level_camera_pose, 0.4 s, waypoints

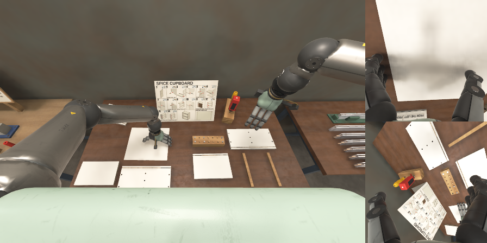R 347 492 380, 8 97 25, -43 26 -86, 126, tips 0 -92 134, 23 90 136, 0 90 136, -23 90 136. L -172 842 371, -9 100 0, -100 -9 2, 126, tips 0 91 135, 23 -89 137, 0 -90 137, -23 -90 137. Base. Head 0 57. Camera 856, 0 84 54, 100 0 0
R587623345508597525457526414126t500500500i500500500m500500500r500500500 L457711343491600500400491502126t500500500i500500500m500500500r500500500 B500500500 E500500

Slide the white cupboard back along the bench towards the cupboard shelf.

Rt500499499i500501500r500501499 L449711343489599500401489502126t500500499i500501501m500502500r500502500
